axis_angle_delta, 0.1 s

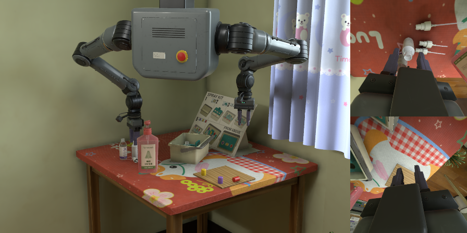R 440 -180 212, 0 0 -100, 15 -99 0, 29. L 322 356 91, 0 0 -100, -69 -72 0, 46. Base. Camera -1818 -705 815, 90 35 -24, 37 -93 0

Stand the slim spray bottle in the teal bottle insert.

right position: 0.0 0.0 0.0
left position: 0.1 0.0 0.0; rotation: 0.10 -0.99 0.02 0.2; gripper: 0.6
base: 0.0 0.0 0.0
